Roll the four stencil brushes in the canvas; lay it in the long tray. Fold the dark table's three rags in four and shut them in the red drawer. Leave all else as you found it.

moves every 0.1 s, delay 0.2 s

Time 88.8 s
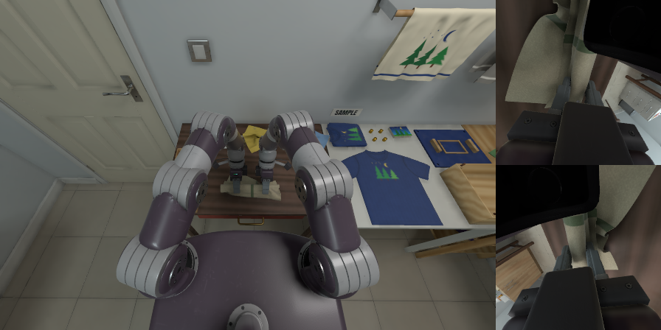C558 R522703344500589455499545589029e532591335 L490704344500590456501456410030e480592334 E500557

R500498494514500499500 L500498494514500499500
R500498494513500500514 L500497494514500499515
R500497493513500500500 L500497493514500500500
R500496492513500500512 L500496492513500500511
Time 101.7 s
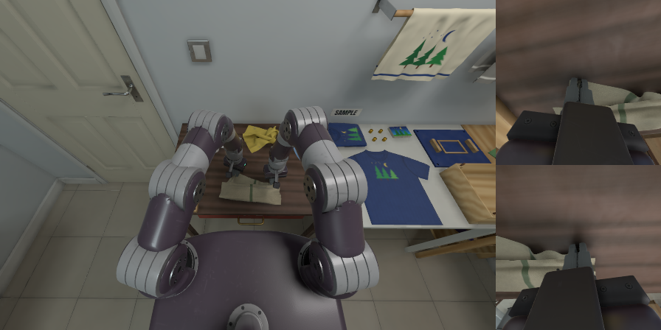C558 R532709359500600500599500515006e537586333 L487709369500600500592500462006e478591334 E500557

hold
hold
hold
hold
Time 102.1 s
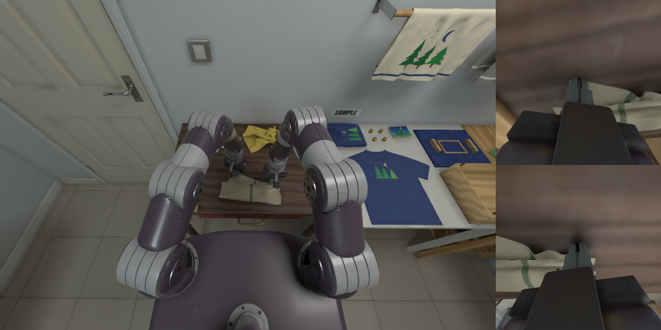C558 R532709359500600500599500515006e537586333 L487709369500600500592500462006e478591334 E500557

hold
hold
hold
hold
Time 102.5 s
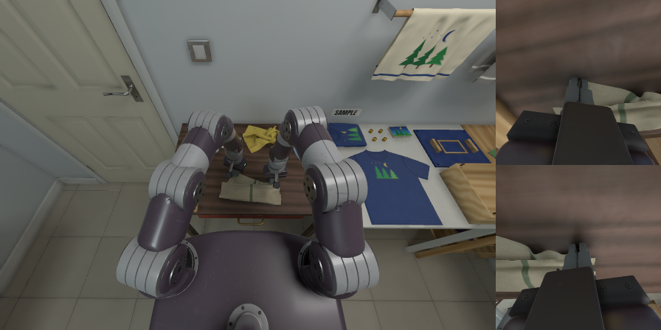C558 R532709359500600500599500515006e537586333 L487709369500600500592500462006e478591334 E500557

hold
hold
hold
hold
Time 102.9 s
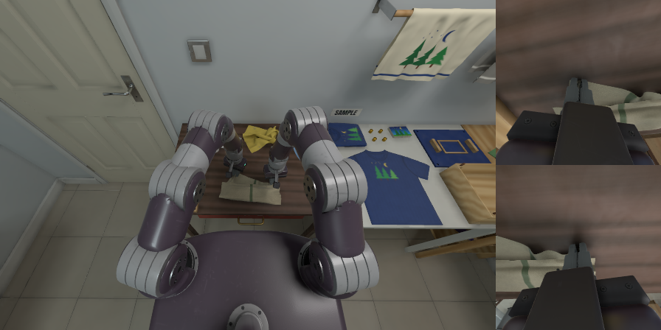C558 R532709359500600500599500515006e537586333 L487709369500600500592500462006e478591334 E500557

hold
hold
hold
hold
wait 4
